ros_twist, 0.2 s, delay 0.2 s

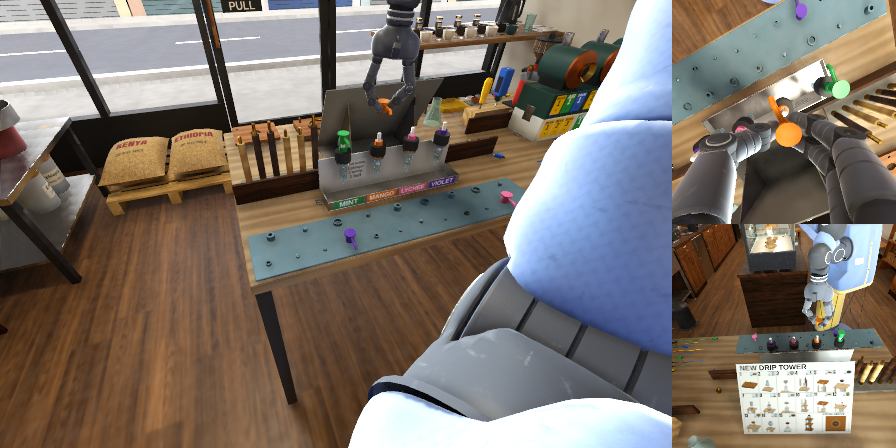R 599 -726 1084, 5 4 -100, 82 57 7, 7, tips 0 -15 175, 15 15 177, -15 16 177. Base. Camera 114 -67 1374, 54 -52 -66, -70 -71 0

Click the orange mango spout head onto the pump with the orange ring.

twist: {linear: {x: -0.003, y: -0.002, z: -0.003}, angular: {x: 0.00, y: 0.00, z: 0.00}}
gripper: {position: 0.000}
thumb: {thumb_x: 0.000, thumb_y: 0.000, thumb_z: 0.000}
index: {index_x: 0.000, index_y: 0.000, index_z: 0.000}
middle: {middle_x: 0.000, middle_y: 0.000, middle_z: 0.000}
cmd_vel: {linear: {x: 0.000, y: 0.000}, angular: {z: 0.00}}
